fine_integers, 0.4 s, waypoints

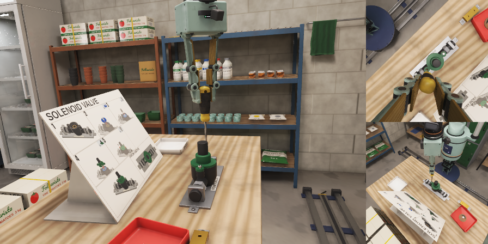R 672 199 260, 0 0 -100, 78 62 0, 32. Camera 520 949 362, 27 -93 -23, -96 -27 -6
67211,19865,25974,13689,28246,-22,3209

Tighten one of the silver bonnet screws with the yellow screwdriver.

67016,19947,25374,22021,22424,-21,73
